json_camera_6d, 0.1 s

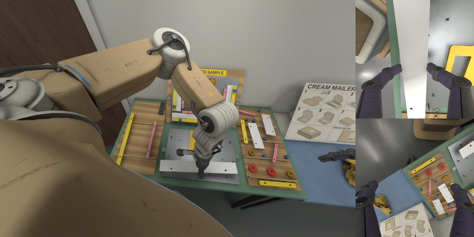R 428 137 318, 0 62 79, -77 -51 40, 126, tips 0 -74 146, 0 74 147. L 82 194 561, -1 61 79, 1 -79 61, 40, tips 0 28 146, 0 -29 147. Base. Head 40 52. Camera 630, 0 -61 -79
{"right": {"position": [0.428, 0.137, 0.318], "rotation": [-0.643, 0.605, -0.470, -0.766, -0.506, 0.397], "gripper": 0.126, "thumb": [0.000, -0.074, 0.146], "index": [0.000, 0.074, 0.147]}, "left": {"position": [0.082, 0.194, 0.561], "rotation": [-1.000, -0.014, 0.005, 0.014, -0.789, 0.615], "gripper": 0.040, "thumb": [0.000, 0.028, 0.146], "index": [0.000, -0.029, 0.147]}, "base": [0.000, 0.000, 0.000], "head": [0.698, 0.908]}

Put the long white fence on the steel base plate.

{"right": {"position": [0.428, 0.136, 0.318], "rotation": [-0.642, 0.606, -0.469, -0.766, -0.505, 0.397], "gripper": 0.126, "thumb": [0.000, -0.074, 0.146], "index": [0.000, 0.074, 0.147]}, "left": {"position": [0.099, 0.210, 0.568], "rotation": [-0.996, -0.066, 0.065, 0.093, -0.786, 0.612], "gripper": 0.025, "thumb": [0.000, 0.018, 0.143], "index": [0.000, -0.015, 0.142]}, "base": [0.000, 0.000, 0.000], "head": [0.698, 0.908]}
